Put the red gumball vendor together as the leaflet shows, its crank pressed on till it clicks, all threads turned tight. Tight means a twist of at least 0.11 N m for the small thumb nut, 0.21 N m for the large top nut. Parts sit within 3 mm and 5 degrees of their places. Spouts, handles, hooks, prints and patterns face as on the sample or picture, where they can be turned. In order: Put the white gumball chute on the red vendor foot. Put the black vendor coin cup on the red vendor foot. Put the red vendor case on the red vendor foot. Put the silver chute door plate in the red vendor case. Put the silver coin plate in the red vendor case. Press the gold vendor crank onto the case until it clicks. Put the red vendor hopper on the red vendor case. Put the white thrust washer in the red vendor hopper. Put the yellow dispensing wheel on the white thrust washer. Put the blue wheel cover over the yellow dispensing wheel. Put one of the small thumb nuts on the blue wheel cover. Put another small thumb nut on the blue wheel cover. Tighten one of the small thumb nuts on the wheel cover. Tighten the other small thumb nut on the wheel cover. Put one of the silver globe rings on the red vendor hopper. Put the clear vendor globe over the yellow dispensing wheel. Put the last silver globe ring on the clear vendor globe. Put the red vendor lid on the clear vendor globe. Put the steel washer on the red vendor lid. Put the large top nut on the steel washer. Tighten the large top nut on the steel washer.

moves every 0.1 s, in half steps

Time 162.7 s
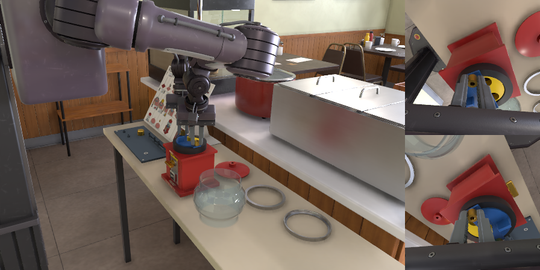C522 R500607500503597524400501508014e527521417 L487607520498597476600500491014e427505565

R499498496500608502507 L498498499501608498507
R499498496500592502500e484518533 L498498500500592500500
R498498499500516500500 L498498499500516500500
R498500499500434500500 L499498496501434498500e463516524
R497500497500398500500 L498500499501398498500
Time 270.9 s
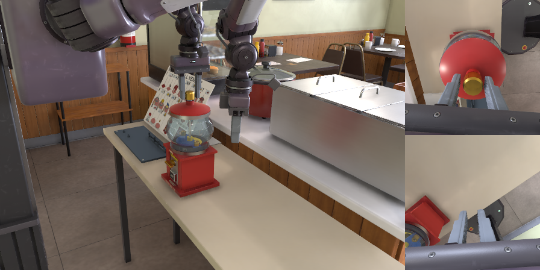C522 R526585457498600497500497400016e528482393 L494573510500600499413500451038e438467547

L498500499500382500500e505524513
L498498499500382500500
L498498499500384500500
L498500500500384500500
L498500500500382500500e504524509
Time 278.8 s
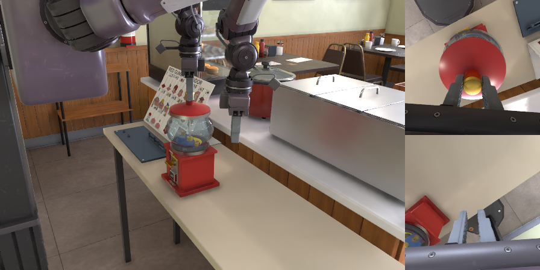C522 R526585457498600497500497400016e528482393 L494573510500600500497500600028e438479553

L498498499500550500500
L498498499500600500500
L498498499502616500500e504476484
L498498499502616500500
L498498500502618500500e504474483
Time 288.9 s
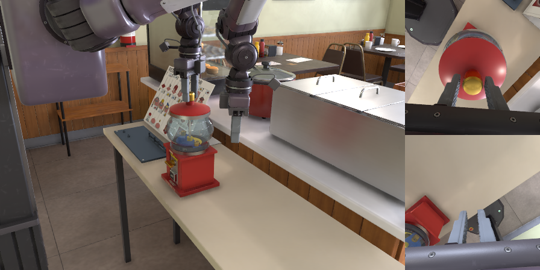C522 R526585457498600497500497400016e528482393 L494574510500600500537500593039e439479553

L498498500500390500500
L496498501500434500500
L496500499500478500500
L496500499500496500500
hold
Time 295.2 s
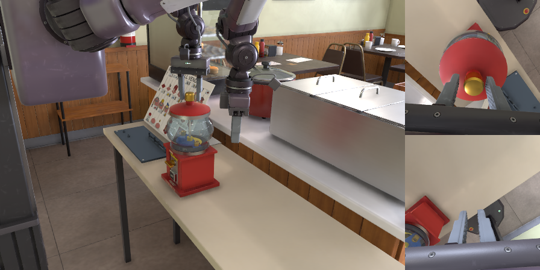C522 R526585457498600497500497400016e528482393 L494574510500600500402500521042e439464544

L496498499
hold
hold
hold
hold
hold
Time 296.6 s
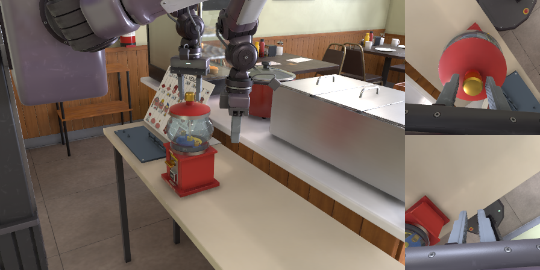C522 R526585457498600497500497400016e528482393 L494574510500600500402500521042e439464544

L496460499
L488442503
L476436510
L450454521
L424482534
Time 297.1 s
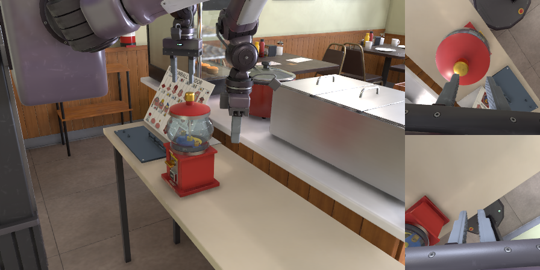C522 R526585457498600497500497400016e528482393 L486561513500600500402500521042e428458546

L413502539
L419508537e431524546
L437504528e446528541
L457500517e464524528
L479498507e483514515
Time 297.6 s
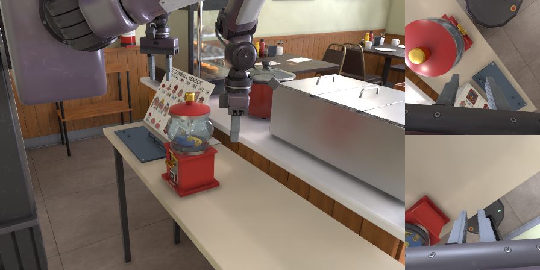C522 R526585458498600497500497400016e528482393 L469562521500600499402500521042e410462557

L494500500
hold
hold
L498498499
hold
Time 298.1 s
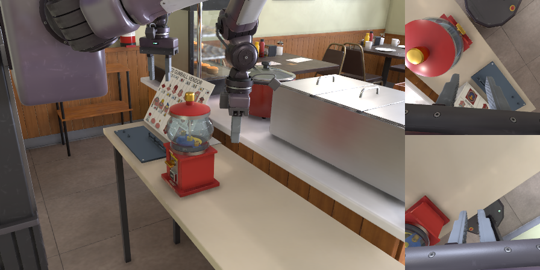C522 R526585457498600497500497400016e528482393 L469562521500600500402500521042e410463557

hold
hold
hold
hold
hold
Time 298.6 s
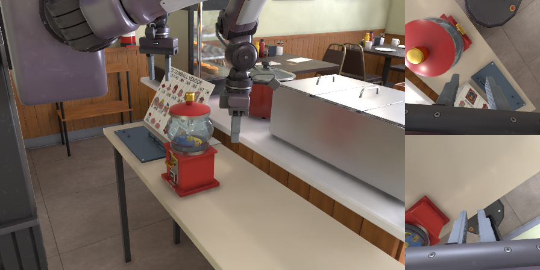C522 R526585457498600497500497400016e528482393 L469562521500600500402500521042e410463557

hold
hold
hold
hold
hold
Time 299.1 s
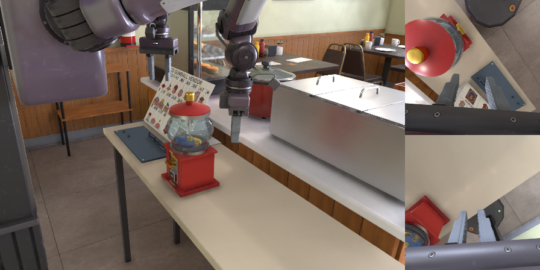C522 R526585457498600497500497400016e528482393 L469562521500600500402500521042e410463557

done
